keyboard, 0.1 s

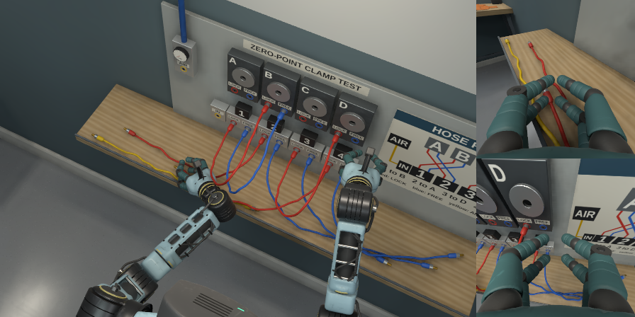R 327 1236 762, 28 53 80, 95 0 -33, 17, tips 19 -17 131, 19 17 131, -19 17 131, -19 -17 131. L -116 1526 919, -46 41 79, 87 0 50, 2, tips 19 9 131, 19 -9 131, -19 -19 130, -19 6 130. Base. Camera 1559, 2 85 53, 100 -2 0

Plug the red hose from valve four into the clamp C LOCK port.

L> z14 ring 0 -1 1
